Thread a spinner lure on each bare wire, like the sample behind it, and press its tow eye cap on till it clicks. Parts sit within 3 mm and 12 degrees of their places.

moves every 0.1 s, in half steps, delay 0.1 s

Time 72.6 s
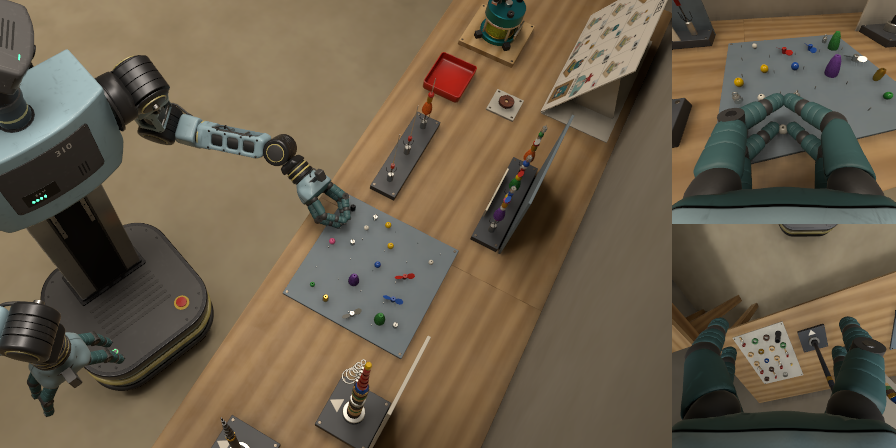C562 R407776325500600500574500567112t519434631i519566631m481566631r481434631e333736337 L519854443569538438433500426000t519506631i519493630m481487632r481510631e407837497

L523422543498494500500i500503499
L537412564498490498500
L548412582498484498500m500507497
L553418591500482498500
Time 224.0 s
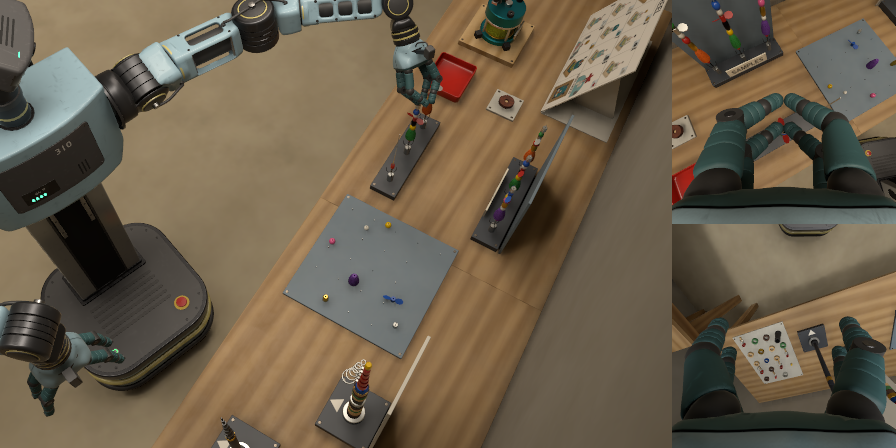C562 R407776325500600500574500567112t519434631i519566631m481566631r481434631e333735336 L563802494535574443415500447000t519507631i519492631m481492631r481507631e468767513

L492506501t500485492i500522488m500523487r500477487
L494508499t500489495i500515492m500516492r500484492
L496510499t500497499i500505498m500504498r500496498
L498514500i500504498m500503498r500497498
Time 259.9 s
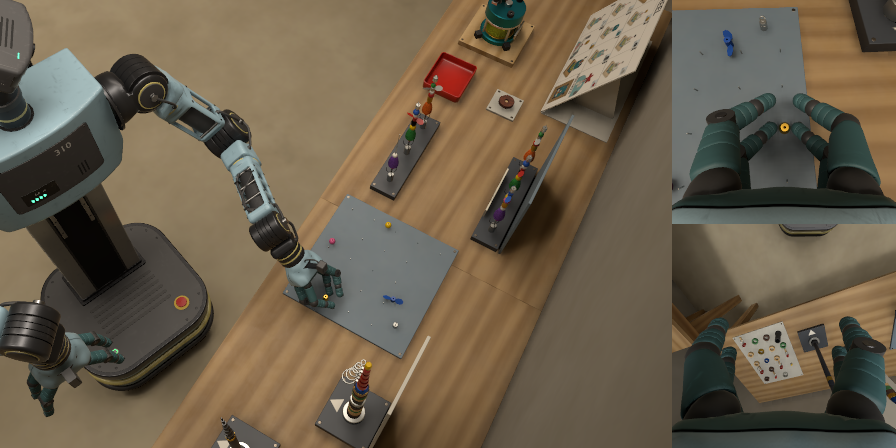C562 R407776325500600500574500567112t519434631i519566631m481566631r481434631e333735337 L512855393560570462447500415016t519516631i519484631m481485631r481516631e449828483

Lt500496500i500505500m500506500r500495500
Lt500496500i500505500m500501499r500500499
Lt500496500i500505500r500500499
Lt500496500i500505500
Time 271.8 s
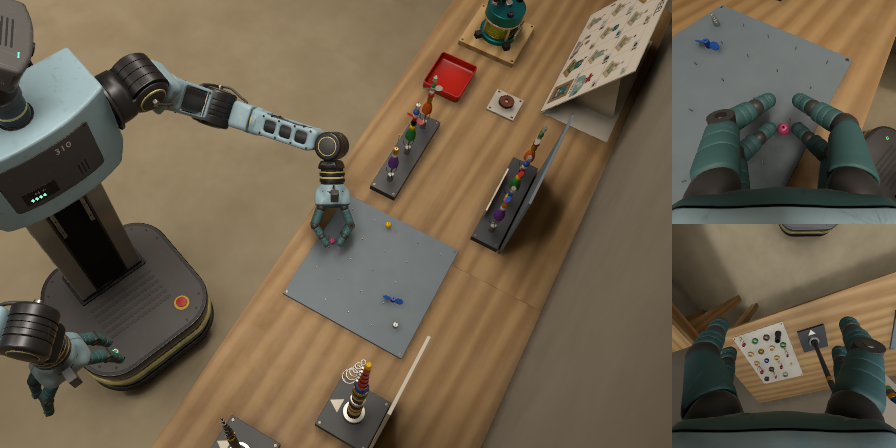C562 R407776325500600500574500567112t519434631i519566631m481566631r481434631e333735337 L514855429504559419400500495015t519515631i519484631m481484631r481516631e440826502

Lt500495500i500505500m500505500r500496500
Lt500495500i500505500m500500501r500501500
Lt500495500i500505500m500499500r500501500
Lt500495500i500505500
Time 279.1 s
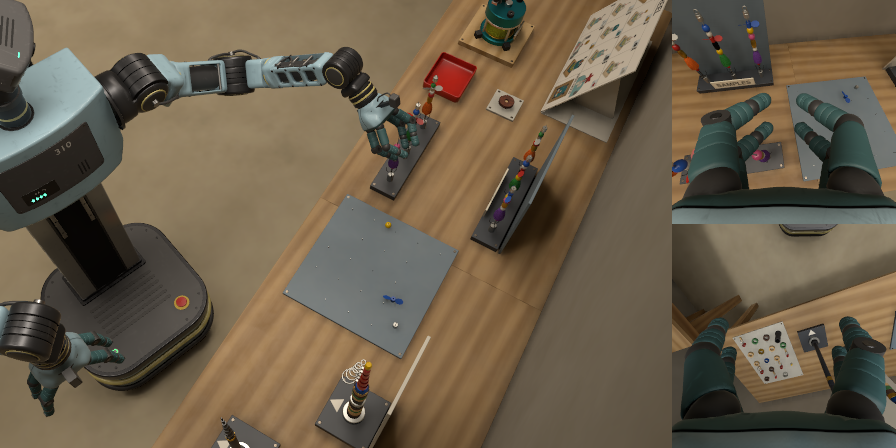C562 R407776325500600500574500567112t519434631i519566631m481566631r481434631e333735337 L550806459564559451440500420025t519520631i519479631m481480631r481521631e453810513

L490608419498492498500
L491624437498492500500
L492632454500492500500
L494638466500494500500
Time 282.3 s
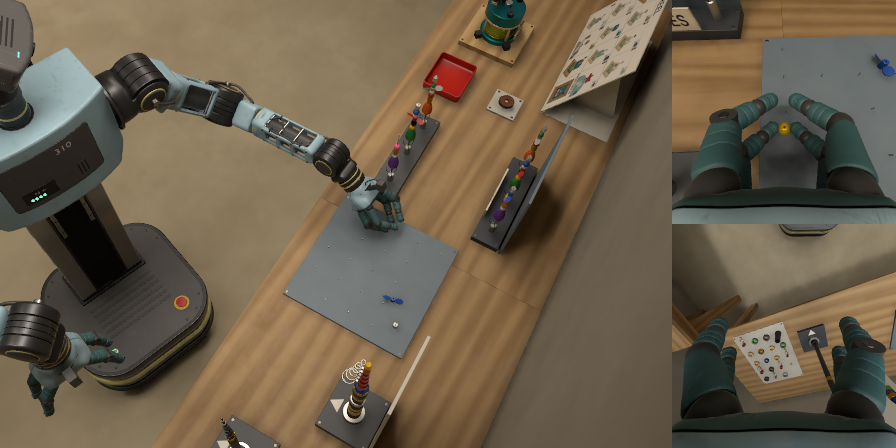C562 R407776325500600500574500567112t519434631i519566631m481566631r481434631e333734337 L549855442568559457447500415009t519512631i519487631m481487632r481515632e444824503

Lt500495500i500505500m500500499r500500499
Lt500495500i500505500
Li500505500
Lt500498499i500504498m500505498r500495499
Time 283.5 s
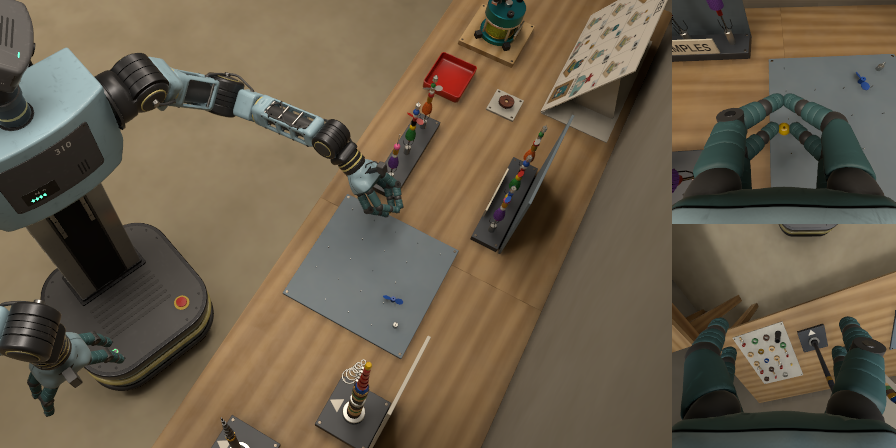C562 R407776325500600500574500567112t519434631i519566631m481566631r481434631e333734337 L548839446567559456445500416000t519506630i519493630m481487631r481514631e445821507

L477386557500508500500e500464545
L478388563500508500500
L481392570500508500500
L484396574500508500500
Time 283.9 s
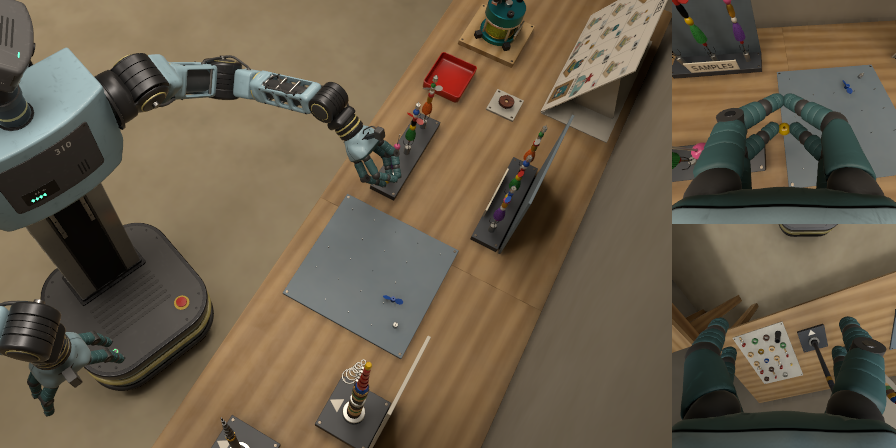C562 R407776325500600500574500567112t519434631i519566631m481566631r481434631e333735337 L544821455566559453442500419000t519506630i519493630m481487631r481514631e445815514

L491400582500508500500
L498412587500508500500
L510434581
L518458570
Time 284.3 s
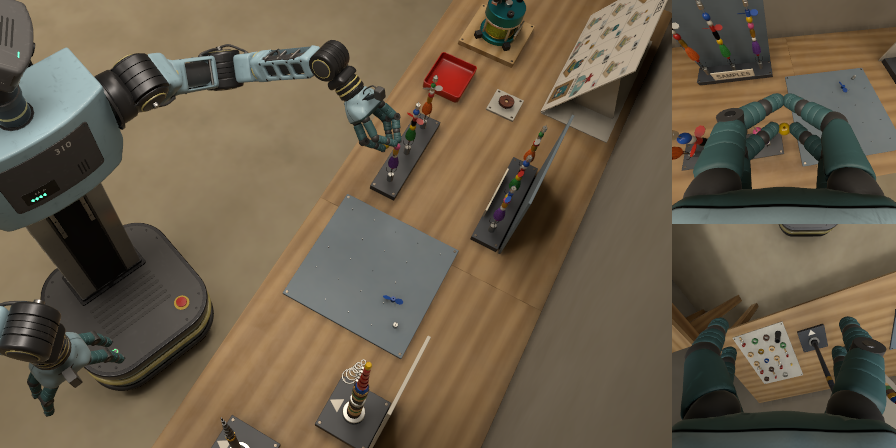C562 R407776325500600500574500567112t519434631i519566631m481566631r481434631e333735337 L543805469563559450438500422000t519506630i519493630m481487631r481514631e445811518

L520480548
L517494530
L510500514
L503500505500500498500
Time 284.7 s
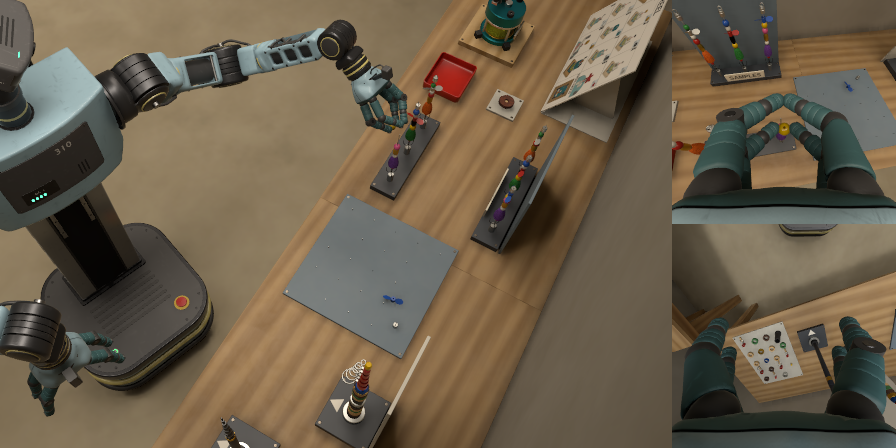C562 R408776325500600500574500567112t519434631i519566631m481566631r481434631e333735337 L547802477563559449437499422000t519506630i519493630m481487631r481514631e448808518

hold
hold
hold
L503498496
L510500492
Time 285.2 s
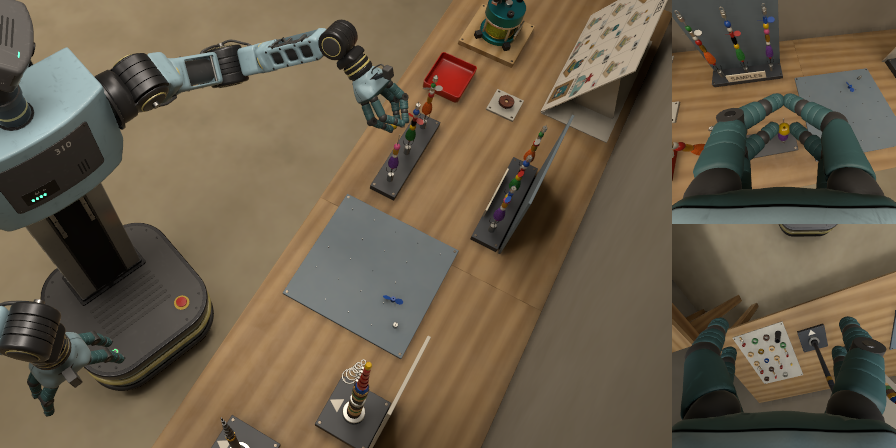C562 R407776325500600500574500567112t519434631i519566631m481566631r481434631e333735337 L547802477563559449437500422000t519506630i519493630m481487631r481514631e448808518

L515500486i500503499
L517500487
L512502490
L507502493
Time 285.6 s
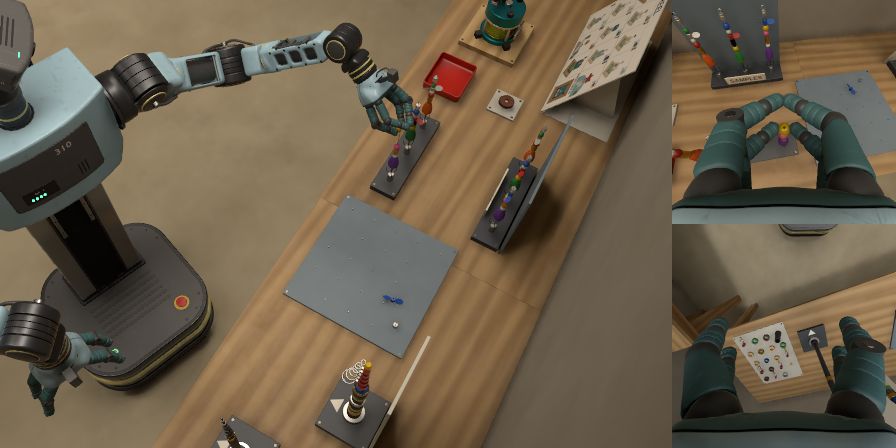C562 R407776325500600500574500567112t519434631i519566631m481566631r481434631e333735337 L550802475563559449437500422000t519506630i519493630m481487631r481514631e450807517

L501504496
L498504498
L498506500
L498506500
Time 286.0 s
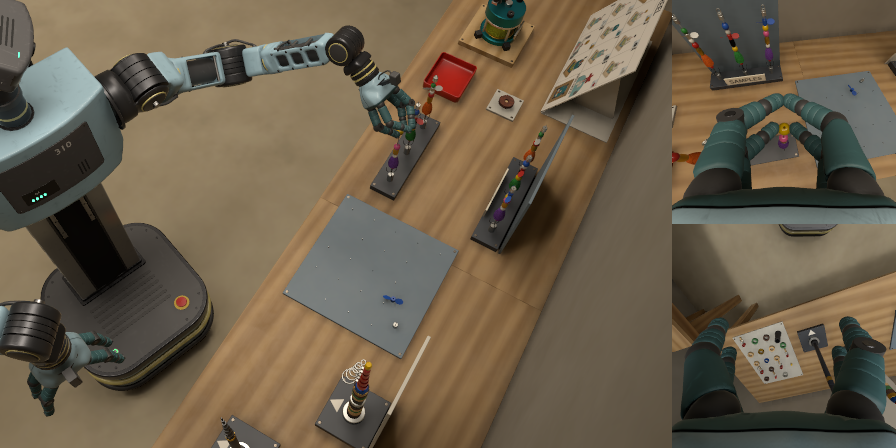C562 R407776325500600500574500567112t519434631i519566631m481566631r481434631e333735337 L551803474563559449437500422000t519506630i519493630m481487631r481514631e450807517

L498506502e497498506
L496508501
L496514501
L496522499
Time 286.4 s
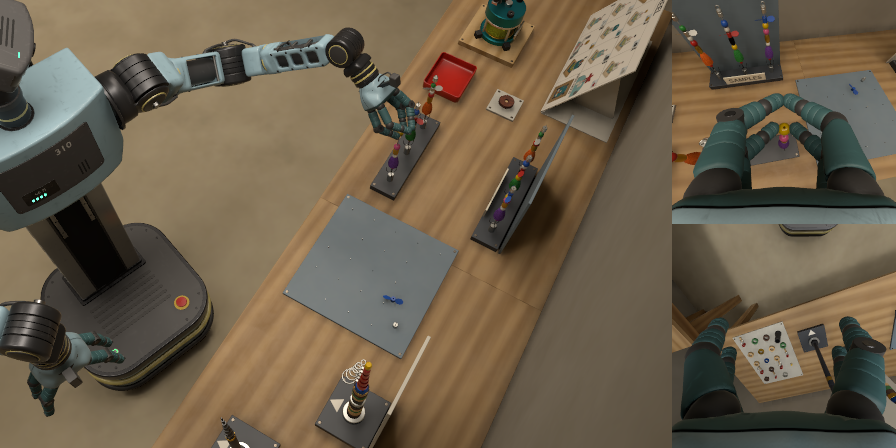C562 R407776325500600500574500567112t519434631i519566631m481566631r481434631e333735337 L551805474563559449437500422000t519506630i519493630m481487631r481514631e450807518

L498536500
L498544500
L498542500
L496532499
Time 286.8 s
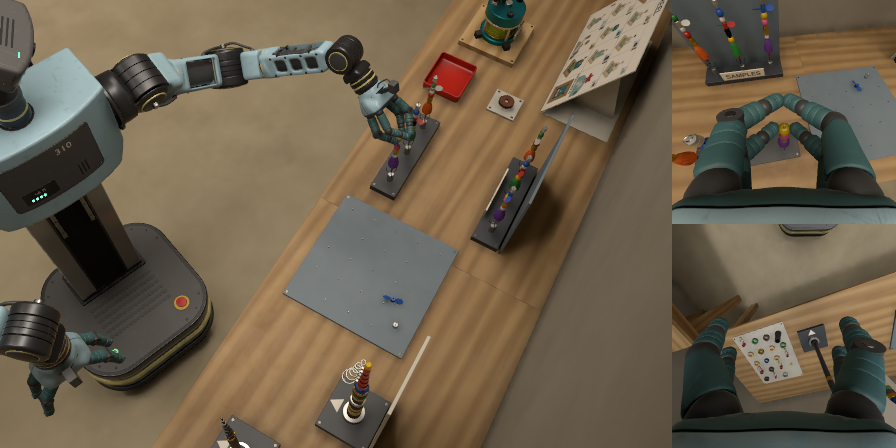C562 R407776325500600500574500567112t519434631i519566631m481566631r481434631e333735337 L551811474563559449437500422000t519506630i519493630m481487631r481514631e448809517

L496518501
hold
hold
hold
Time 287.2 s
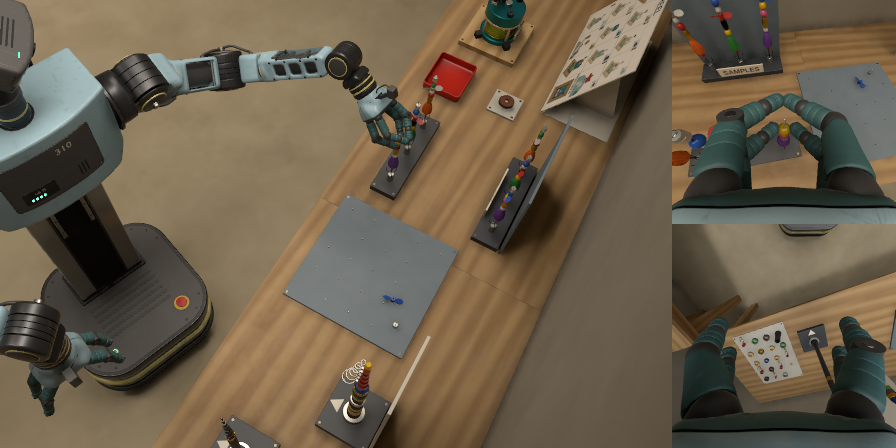C562 R407776325500600500574500567112t519434631i519566631m481566631r481434631e333735337 L551815474563559449437500422000t519506630i519493630m481487631r481514631e447811517

hold
Lt500502500i500500499m500503499r500498499
Lt500508501i500493501m500498500r500502500
Lt500512501i500489501m500494500r500505500
Lt500511501i500490501m500494500
Lt500506500
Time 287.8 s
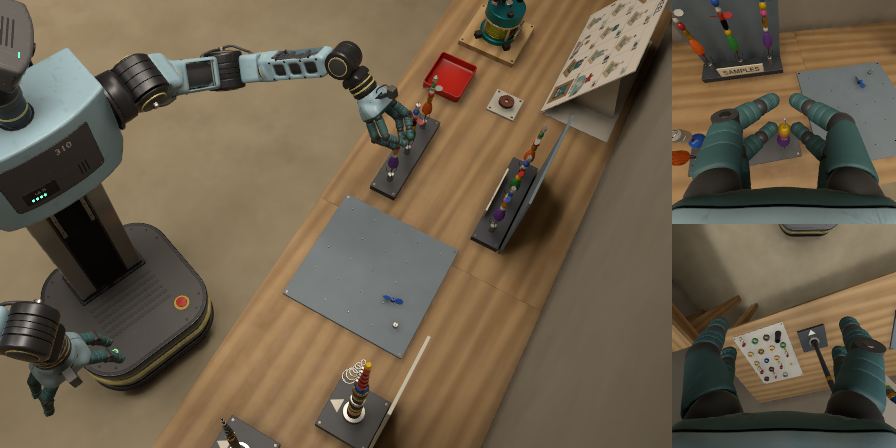C562 R407776325500600500574500567112t519434631i519566631m481566631r481434631e333735337 L551815474563559449437500422014t519515631i519485631m481484631r481517631e447811517

hold
hold
L496496501
L489492506
L480484511
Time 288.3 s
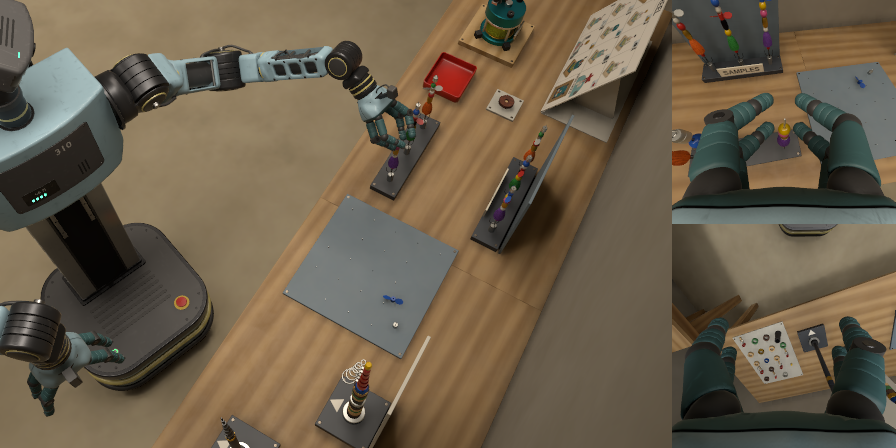C562 R407776325500600500574500567112t519434631i519566631m481566631r481434631e333735337 L551814474563559449437500422021t519519631i519481631m481481631r481519631e447811517

L465476500
L457472480500498500500
L462480440502494502500
L474494406502490502500
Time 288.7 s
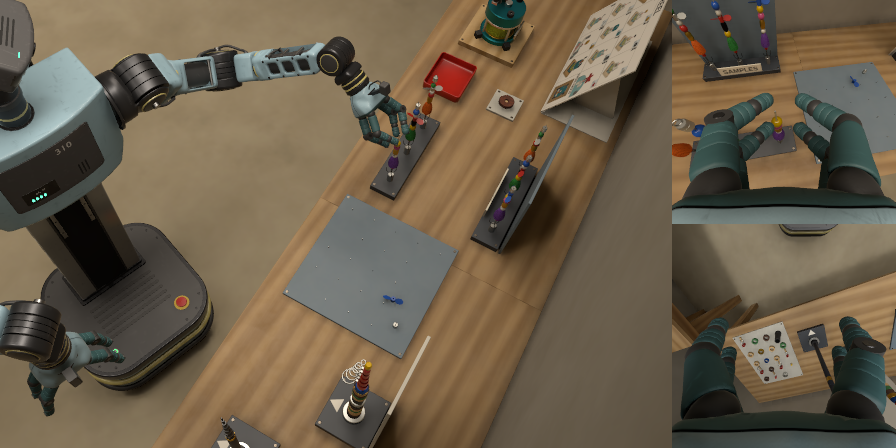C562 R407776325500600500574500567112t519434631i519566631m481566631r481434631e333735337 L545811472564559450438500421021t519519631i519481631m481481631r481519631e444812518

L489508380502486502500
L499516374500484502500e538482482
L503522372500484502500
L505528373500486502500
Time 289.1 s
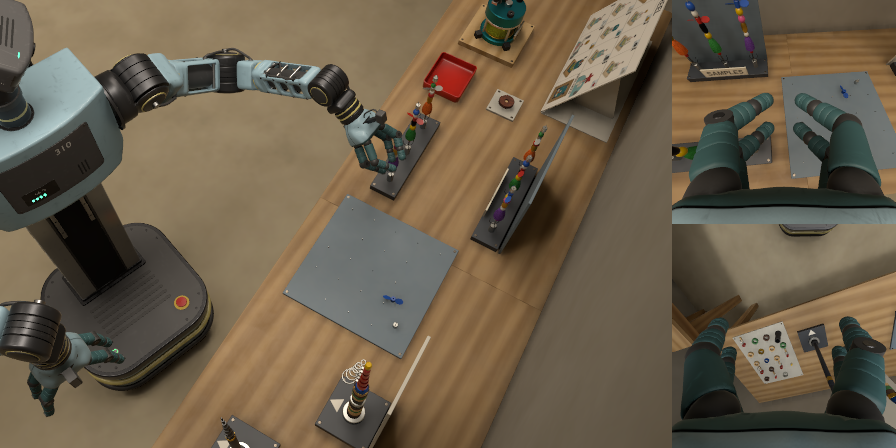C562 R408776325500600500574500567112t519434631i519566631m481566631r481434631e333735337 L544812455566560456445500417021t519519631i519481631m481481631r481519631e447811516

L507532375502486502500
L509536376502486502500
L510540378502484502500
L512544380500484502500
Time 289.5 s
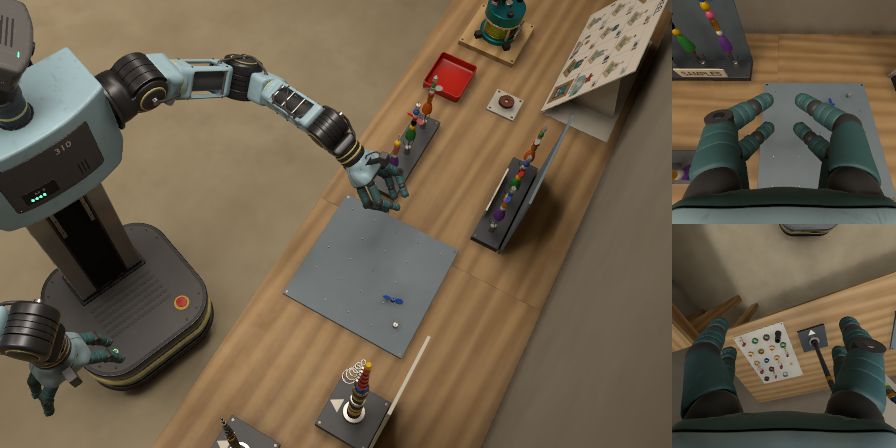C562 R407776325500600500574500567112t519434631i519566631m481566631r481434631e333734337 L546818434569562463452500412021t519519631i519481631m481481631r481519631e457807509

L511548382500484500500
L511554384500484500500
L511560386500486502500
L510568390502486502500
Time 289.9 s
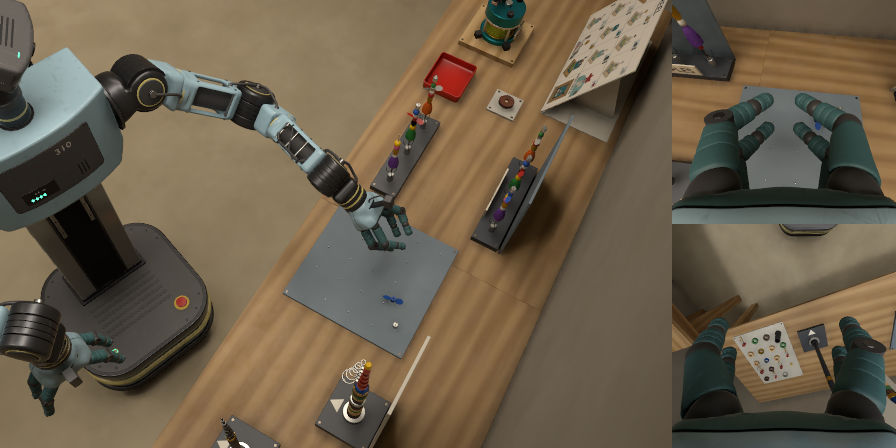C562 R407776325500600500574500567112t519434631i519566631m481566631r481434631e333734337 L549827414572563470461500408021t519519631i519481631m481481631r481519631e464811492

L510580400502486502500
L508588412502486502500
L504588434500490500500
L502578458
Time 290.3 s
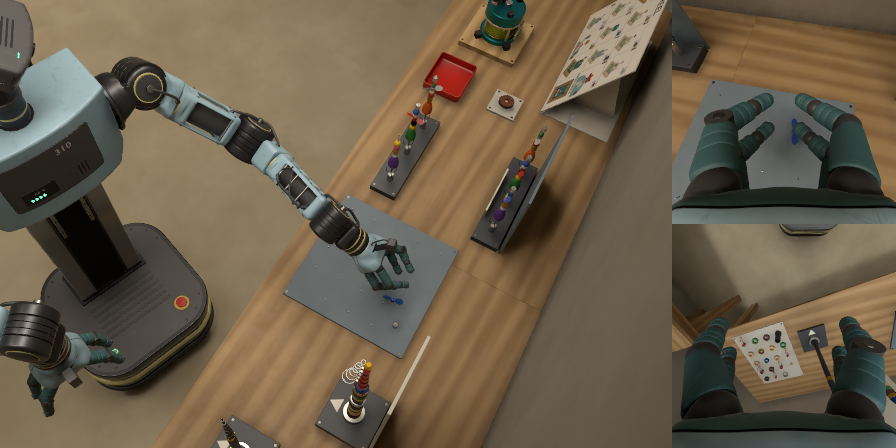C562 R407776325500600500574500567112t519434631i519566631m481566631r481434631e332734337 L551841398573565476469500405021t519519631i519481631m481481631r481519631e464815473

L500560480
L499540494e498502487
hold
L498508502
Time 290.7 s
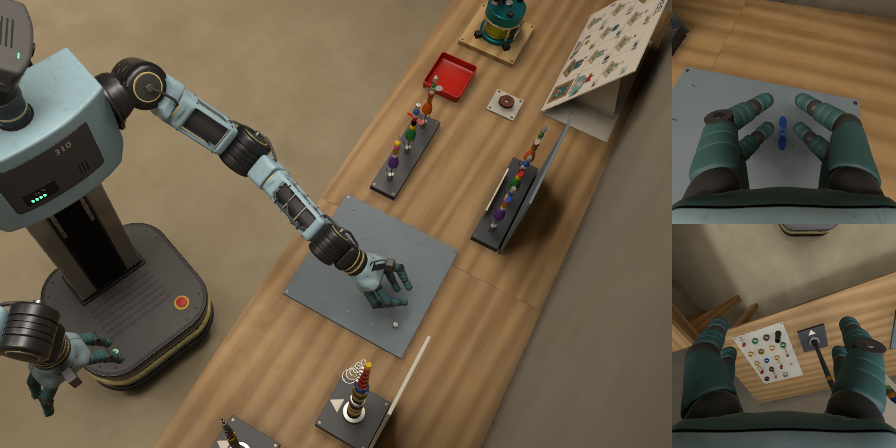C562 R407776325500600500574500567112t519434631i519566631m481566631r481434631e332734337 L551850394573564477470500405021t519519631i519481631m481481631r481519631e462817465

hold
hold
hold
L498502502
L498508502
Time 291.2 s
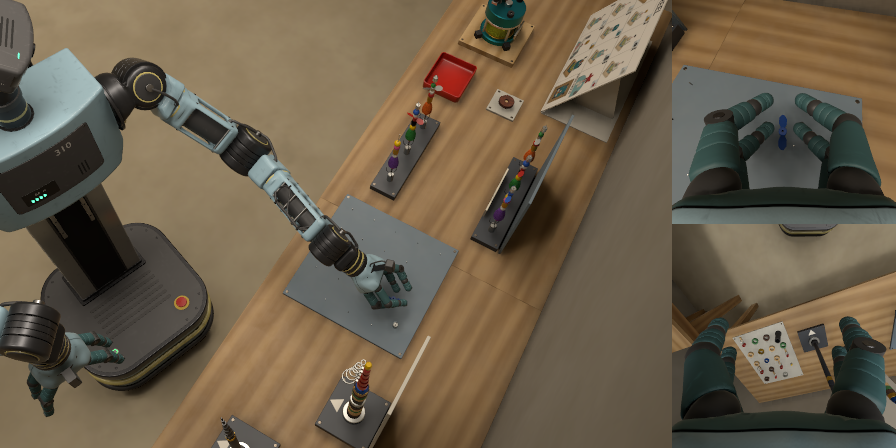C562 R407776325500600500574500567112t519434631i519566631m481566631r481434631e332735337 L551851394573564477470500405021t519519631i519481631m481481631r481519631e462817466

L495514503
L496518501
L498518502
L498514502
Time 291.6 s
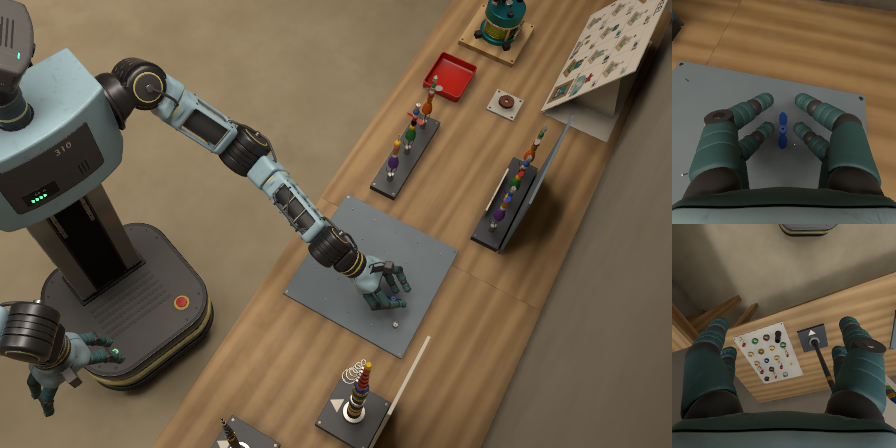C562 R407776325500600500574500567112t519434631i519566631m481566631r481434631e332735337 L551854394573564477470500405021t519519631i519481631m481481631r481519631e461818466

hold
L498502502
hold
hold
hold
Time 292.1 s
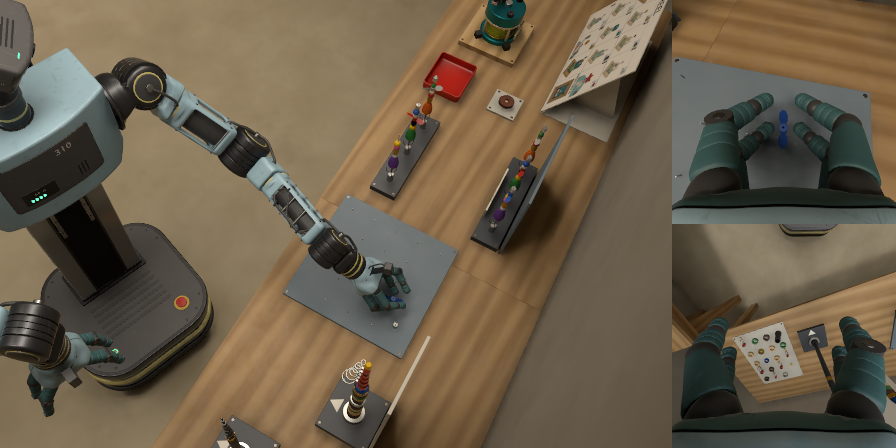C562 R407776325500600500574500567112t519434631i519566631m481566631r481434631e332735337 L551855394573564477470500405021t519519631i519481631m481481631r481519631e461818465

Lt500495500i500506500m500505500r500495500
hold
Lt500495500i500506500m500505500r500495500
Lt500495500i500506500m500505500r500495500
Lt500495500i500506500m500505500r500495500
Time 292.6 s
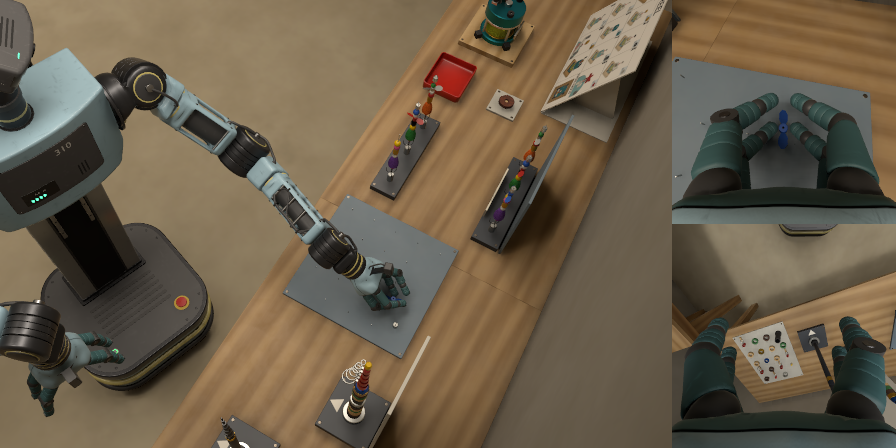C562 R407776325500600500574500567112t519434631i519566631m481566631r481434631e332735337 L551855394573564477470500405010t519514631i519487631m481486631r481514631e461818465

Lt500495500i500506500m500505500r500495500
Lt500495500i500506500m500501500r500500499
Lt500495500r500500499
L498494502t500498498i500505497m500507497r500494497
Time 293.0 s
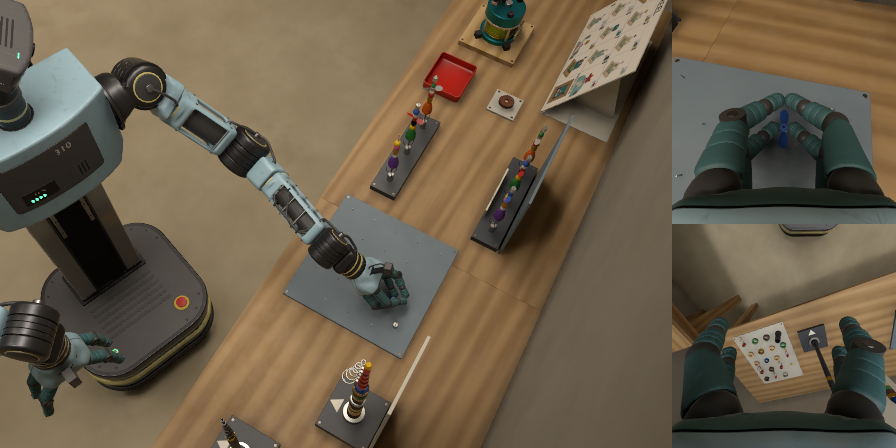C562 R407776325500600500574500567112t519434631i519566631m481566631r481434631e332735337 L551855394573564477470500405000t519508631i519493632m481487632r481513631e461818465

L498484502t500495497i500509495m500512495r500488496
L499466506t500499498i500504497m500507497r500493498
L497444516m500506498
L495426538500504500500
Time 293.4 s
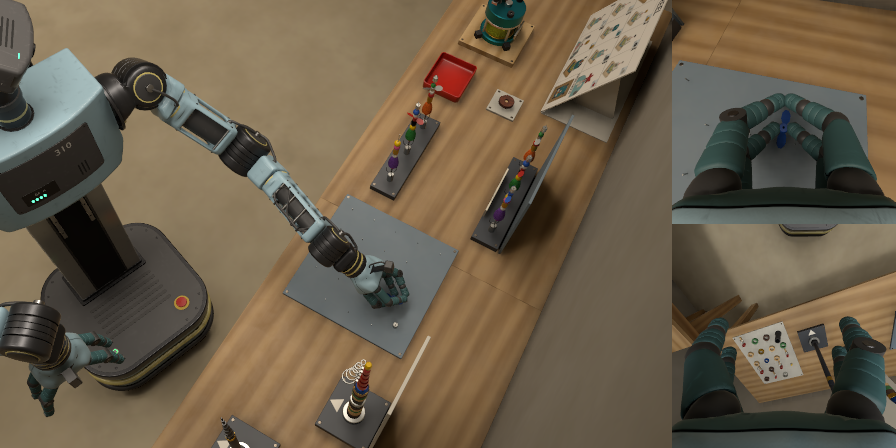C562 R407776325500600500574500567112t519434631i519566631m481566631r481434631e332735337 L551852394573564477470500405000t519507630i519495631m481489631r481511631e461818466

L492414566500510500500
L491408592500514500500e515478604
L488410608500516500500e512468622
L487414616500518500500
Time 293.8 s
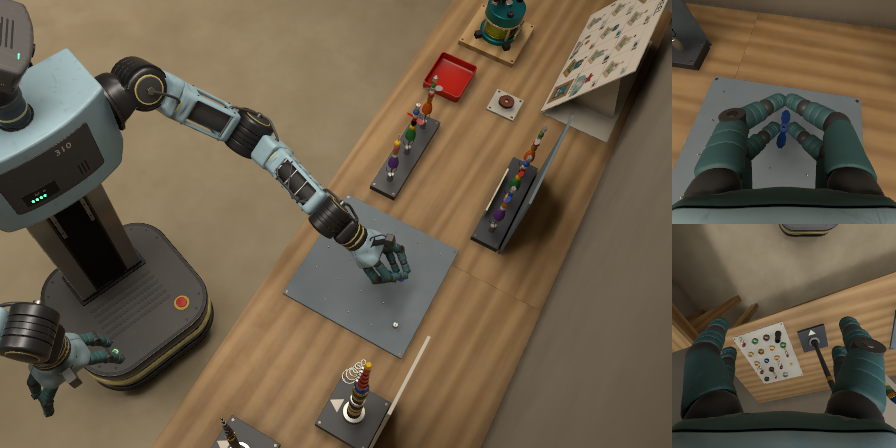C562 R407776325500600500574500567112t519434631i519566631m481566631r481434631e332735337 L550839405572564473465500406000t519508630i519495630m481488631r481511631e463816477

L486420619502520500500
L488424622502520500500
L488428622502518500500
L486428621500518500500
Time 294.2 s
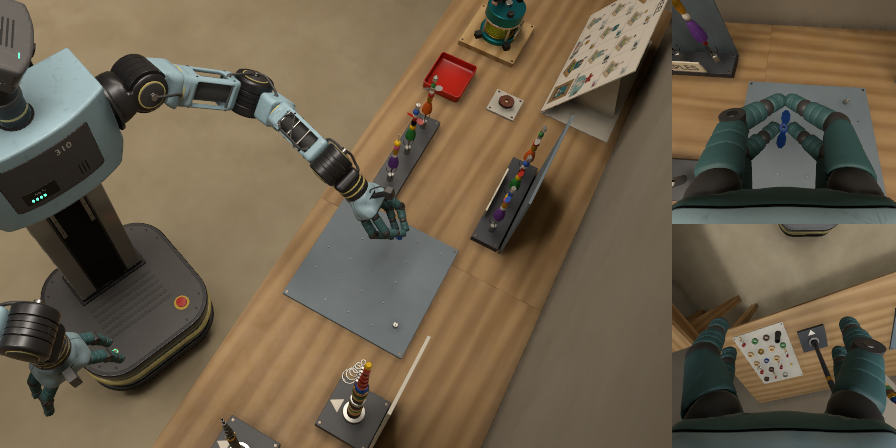C562 R407776325500600500574500567112t519434631i519566631m481566631r481434631e333735337 L548826425569564466455500410000t519508630i519495630m481488631r481511631e463809499

L486430623500518500500
L487432626500520500500
L489434628502518500500
L490438630502518500500
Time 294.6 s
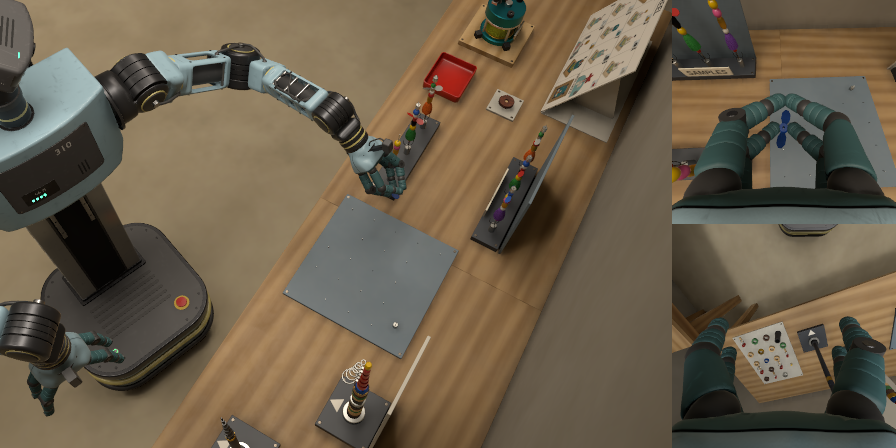C562 R407776325500600500574500567112t519434631i519566631m481566631r481434631e333735337 L546815445564564458446500416000t519508630i519495630m481488631r481511631e456803514

L492440631500516500500
L494448623500514500500
L495456605
L498468579
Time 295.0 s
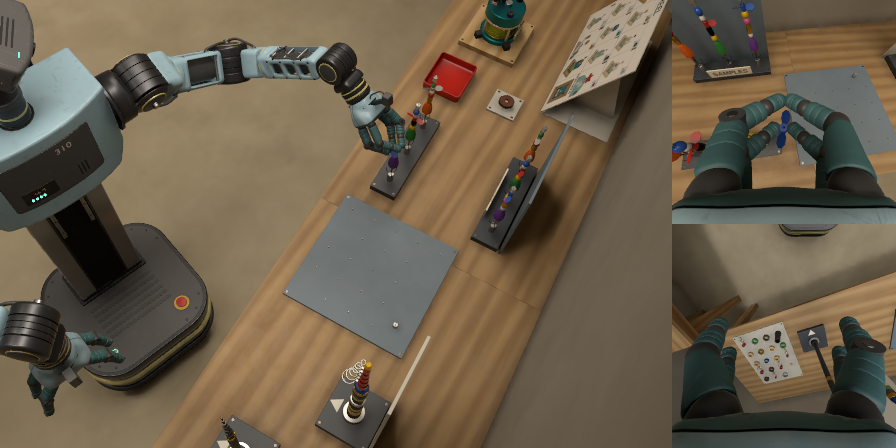C562 R407776325500600500574500567112t519434631i519566631m481566631r481434631e333735337 L545805466560564452438500422000t519508630i519495630m481488631r481511631e450806518

L500480553
L501488529
hold
L499496506
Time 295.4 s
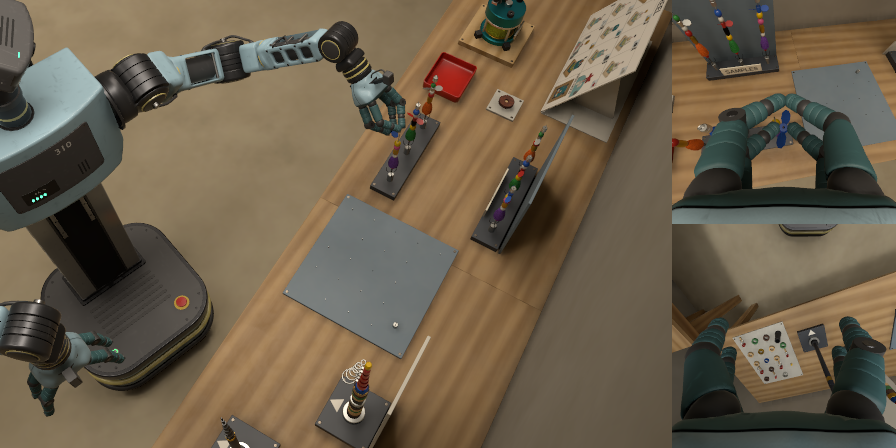C562 R407776325500600500574500567112t519434631i519566631m481566631r481434631e333735337 L545802475559564452437500422000t519508630i519495630m481488631r481511631e449806519

hold
hold
hold
L506500499
L515500497
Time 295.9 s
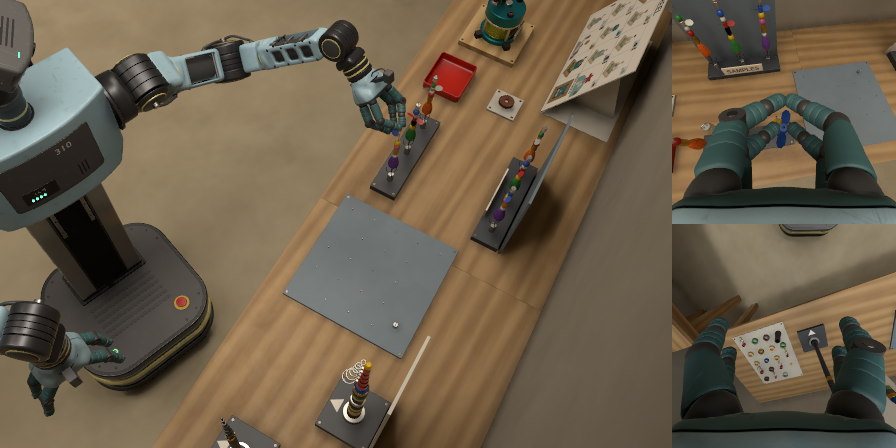C562 R407776325500600500574500567112t519434631i519566631m481566631r481434631e333735337 L545802475560564452438500422000t519508630i519495630m481488631r481511631e449806519

L523500496
L523500496
L519502497
L511502498
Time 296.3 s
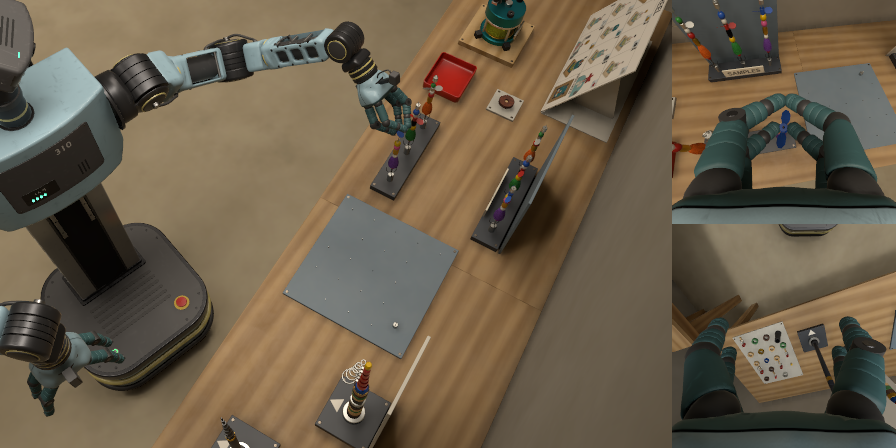C562 R407776325500600500574500567112t519434631i519566631m481566631r481434631e333735337 L549802475560564452438500422000t519508630i519495630m481488631r481511631e451804519

L504502499
L500502498
L498506500
L496506499
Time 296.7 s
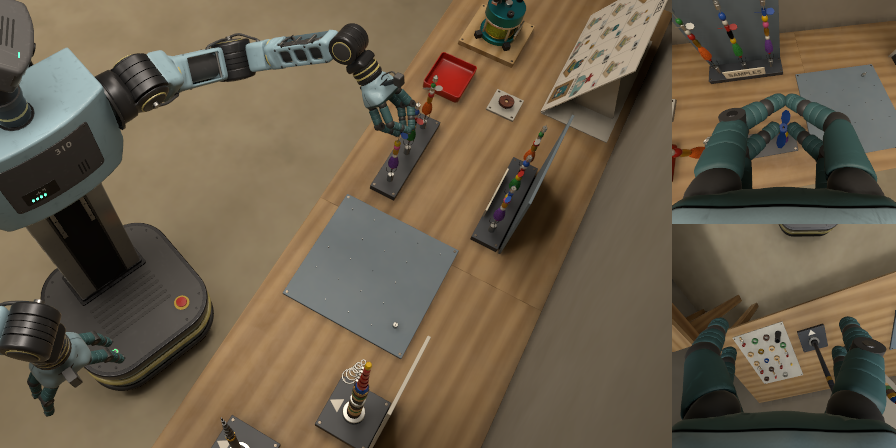C562 R407776325500600500574500567112t519434631i519566631m481566631r481434631e333735337 L551803474560564452438500422000t519508630i519495630m481488631r481511631e452803518

L496508501
L496508499
L496512499
L496516499
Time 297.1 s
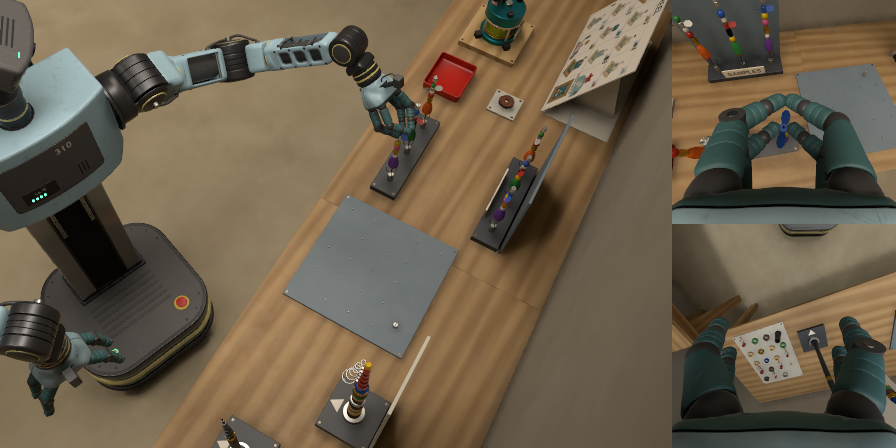C562 R407776325500600500574500567112t519434631i519566631m481566631r481434631e333735337 L551805474560564452438500422000t519508630i519495630m481488631r481511631e452804518

L498522502
L498526502
L498524502e491504502
L496518499
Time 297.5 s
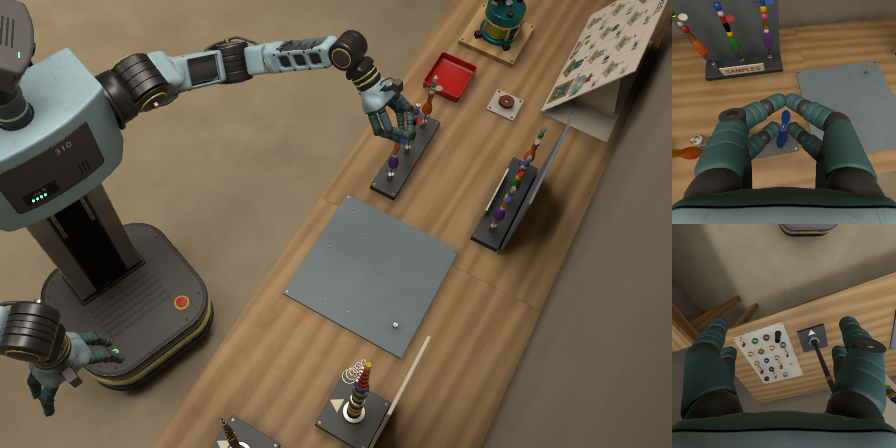C562 R407776325500600500574500567112t519434631i519566631m481566631r481434631e333735337 L551808474560564452438500422000t519508630i519495630m481488631r481511631e451805518

L496510499
hold
hold
hold
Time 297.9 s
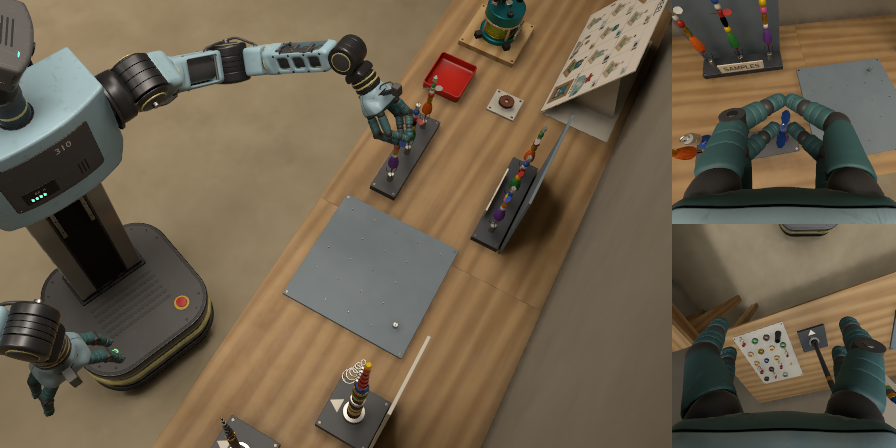C562 R407776325500600500574500567112t519434631i519566631m481566631r481434631e333734336 L551811474560564452438500422000t519508630i519495630m481488631r481511631e450806518

L498498502
Lt500501500i500499499m500503498r500498499
Lt500507501i500492501m500497500r500503500
Lt500511501i500487501m500493500r500507500
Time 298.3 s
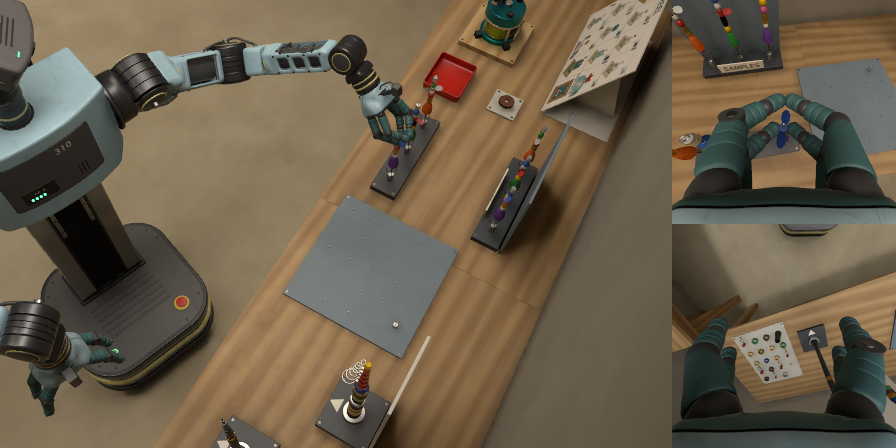C562 R407776325500600500574500567112t519434631i519566631m481566631r481434631e333734336 L551811474560564452438500422000t519509630i519494630m481488631r481512631e450806518

Lm500493500r500507500
hold
hold
hold
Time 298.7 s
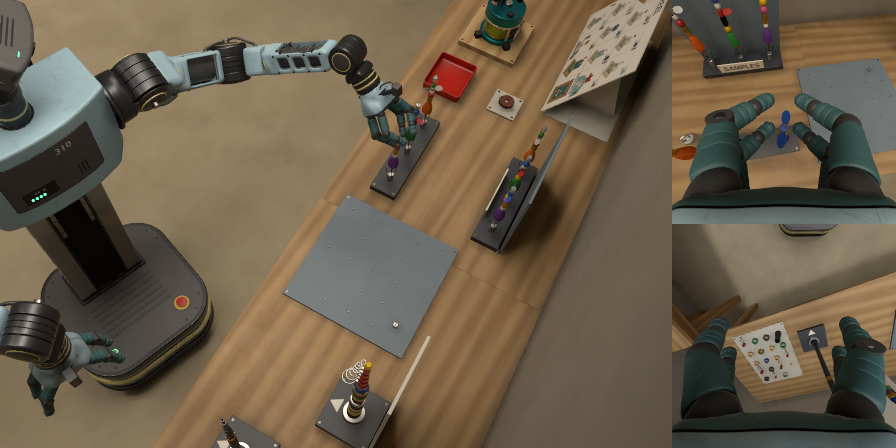C562 R407776325500600500574500567112t519434631i519566631m481566631r481434631e333734337 L551811474560564452438500422021t519519631i519481631m481481631r481519631e450806518

L496496499
L496484499
L497474495
L497472471
L498480443500502500500
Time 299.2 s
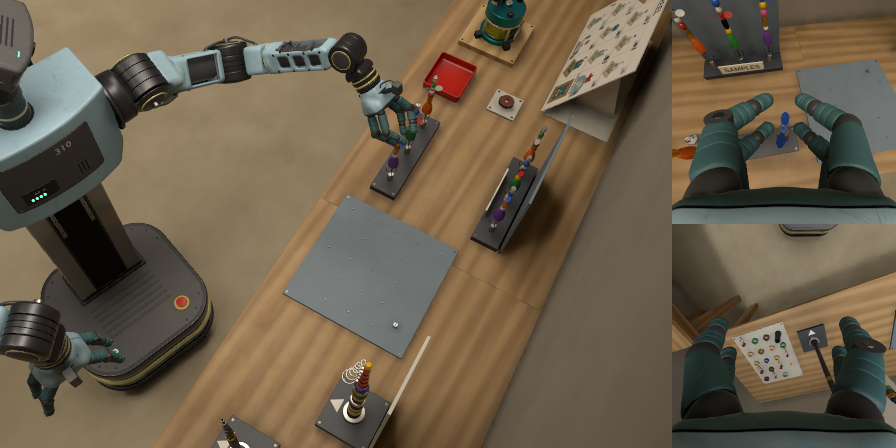C562 R407776325500600500574500567112t519434631i519566631m481566631r481434631e333734337 L551809474560564452438500422022t519519631i519481631m481481631r481519631e450805518

L498496408502504500500
L498514386502506502500
L499528372504506503500e541462485
L498534367503506505500e546452482
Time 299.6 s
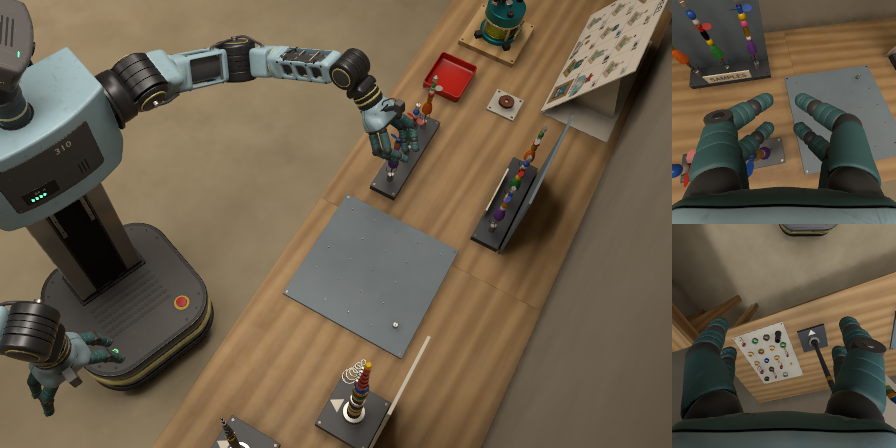C562 R407776325500600500574500567112t519434631i519566631m481566631r481434631e333734337 L551809459558566452436500423022t519519631i519481631m481481631r481519631e454802517

L498538367503506505500e551442477
L495542371501508504500e555444465
L498546378503506505500e552470447
L498548380503506505500
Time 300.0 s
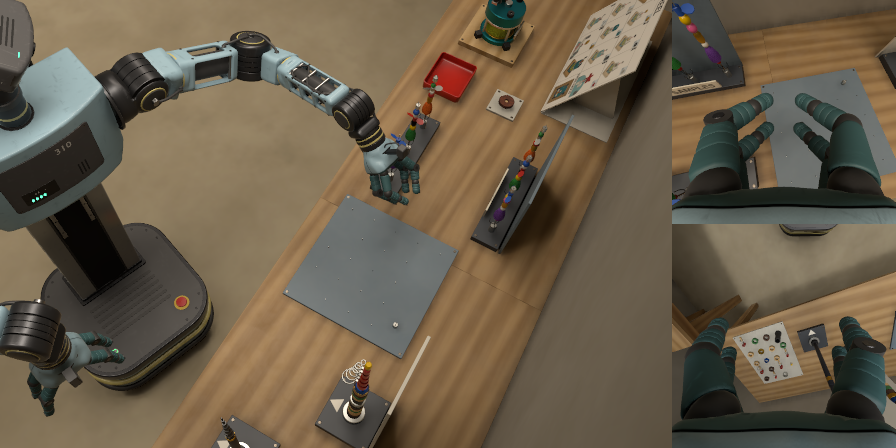C562 R407776325500600500574500567112t519434631i519566631m481566631r481434631e333734337 L551816436554568451433500425022t519519631i519481631m481481631r481519631e463793513

L500548378504506503500
L499548372502508502500
L498550367502508502500
L496552367504508503500
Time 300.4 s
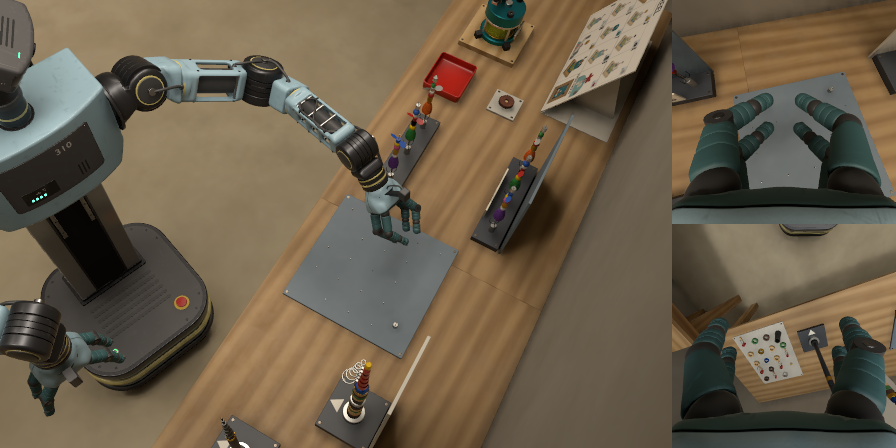C562 R408776325500600500574500567112t519434631i519566631m481566631r481434631e333735337 L552825416551571451431500427022t519519631i519481631m481481631r481519631e470797499

L495556371504508503500
L495560373504508503500
L496566377504506503500
L495570383504506503500
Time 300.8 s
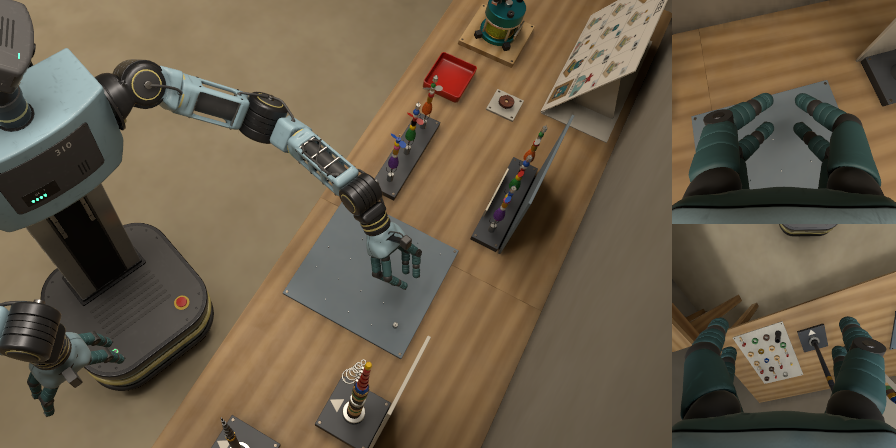C562 R407776325500600500574500567112t519434631i519566631m481566631r481434631e332735337 L552836392547573451428500431022t519519631i519481631m481481631r481519631e472804473

L495568404
L495562428
L496548457
L496532477
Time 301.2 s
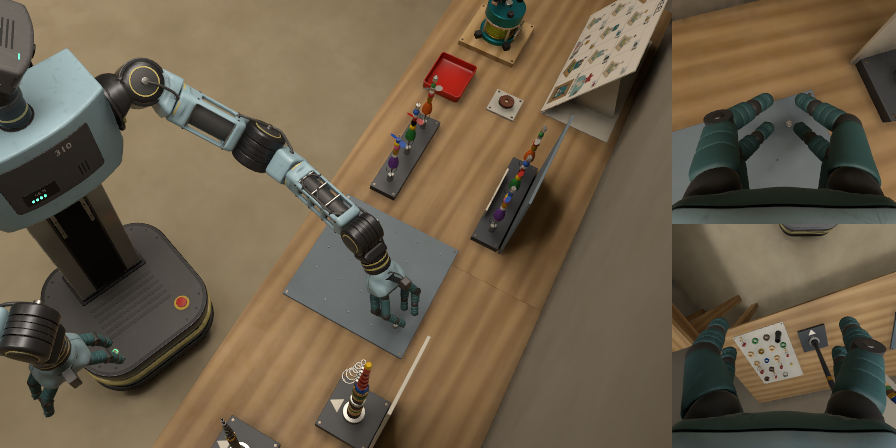C562 R407777325500600500574500567112t519434631i519566631m481566631r481434631e332735337 L552846379545574451427500432022t519519631i519481631m481481631r481519631e471804460

L496518491
hold
hold
hold
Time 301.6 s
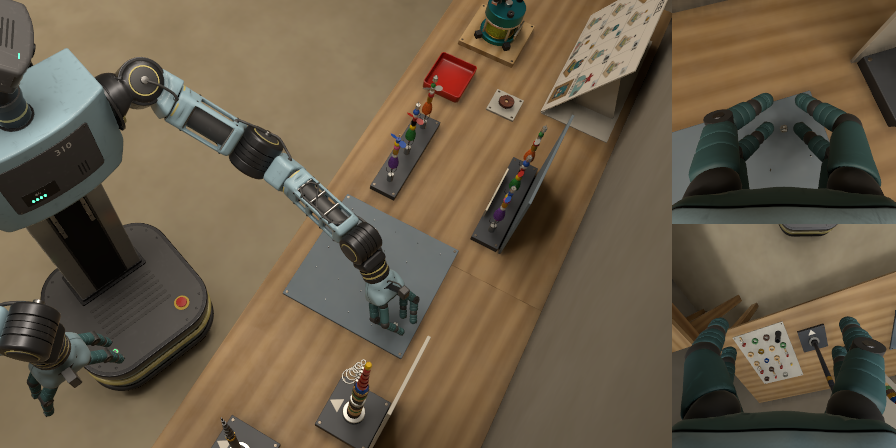C562 R407776325500600500574500567112t519434631i519566631m481566631r481434631e332735337 L552850377546574451427500432022t519519631i519481631m481481631r481519631e469804456

hold
L496502501
L498506500
L498514500
L498518500
L496522501
